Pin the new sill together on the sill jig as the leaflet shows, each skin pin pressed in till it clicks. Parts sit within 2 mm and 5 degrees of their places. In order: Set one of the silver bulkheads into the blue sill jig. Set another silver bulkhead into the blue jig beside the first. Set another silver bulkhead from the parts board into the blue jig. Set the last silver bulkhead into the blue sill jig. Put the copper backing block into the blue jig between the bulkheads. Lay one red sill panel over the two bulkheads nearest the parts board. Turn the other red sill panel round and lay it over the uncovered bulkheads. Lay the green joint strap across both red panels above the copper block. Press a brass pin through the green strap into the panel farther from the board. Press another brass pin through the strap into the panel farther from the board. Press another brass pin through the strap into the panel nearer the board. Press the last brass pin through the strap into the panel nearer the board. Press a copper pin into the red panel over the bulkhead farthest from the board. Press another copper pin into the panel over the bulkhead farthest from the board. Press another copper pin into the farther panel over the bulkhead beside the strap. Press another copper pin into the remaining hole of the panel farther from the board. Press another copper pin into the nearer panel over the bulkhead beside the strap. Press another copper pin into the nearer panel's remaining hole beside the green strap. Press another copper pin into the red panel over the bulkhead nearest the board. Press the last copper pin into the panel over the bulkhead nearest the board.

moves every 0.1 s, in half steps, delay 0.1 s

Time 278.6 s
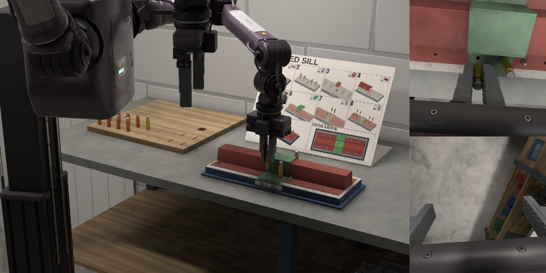C520 R492594552500600500517500598110e419520527 L539674671500600500584500445011e506579731

hold
hold
hold
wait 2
L499500504
hold
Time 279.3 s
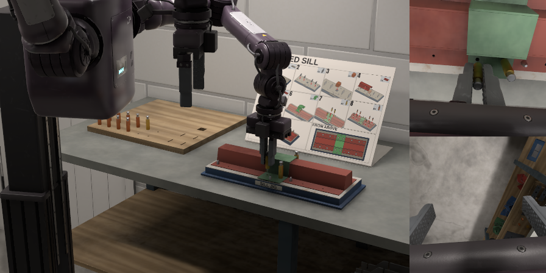C520 R492594552500600500517500598110e419520527 L539675671500600500584500445011e506579731

hold
L497498501
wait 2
L498500499
L498504499
L497508501
L497510501
